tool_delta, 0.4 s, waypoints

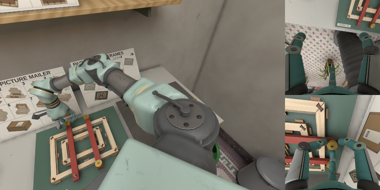R -407 611 410, 0 100 0, -4 0 100, 35, tips 0 -25 146, 22 13 146, -22 13 146. L -414 339 13, 0 100 0, 42 0 91, 142, tips 0 82 147, 71 -41 147, -71 -41 147. Base. Head -65 44. Camera 685, 0 70 71, 100 0 0

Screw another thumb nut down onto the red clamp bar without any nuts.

R499500501500500394499t500501500i500500500m501500500 L500500500 B500500500
